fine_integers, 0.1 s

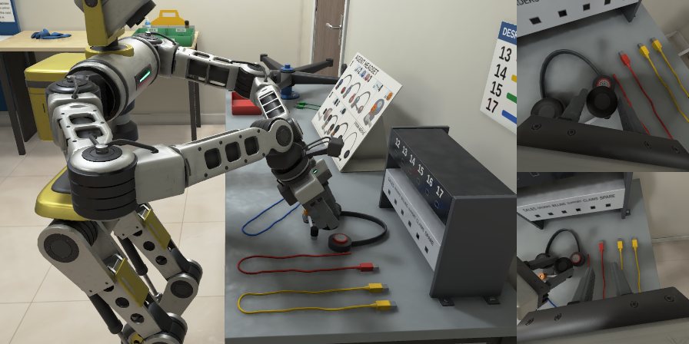R 524 -247 149, 55 15 -82, 27 -96 0, 30. L 538 -115 63, 48 -30 -82, -53 -85 0, 54. Base. Camera 434 -986 616, -5 89 -46, 100 7 1
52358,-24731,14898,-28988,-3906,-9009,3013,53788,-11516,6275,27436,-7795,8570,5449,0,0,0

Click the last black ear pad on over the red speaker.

52353,-24743,14890,-28990,-3904,-9007,3013,54061,-11666,6231,27442,-7782,8567,4464,0,-1,1
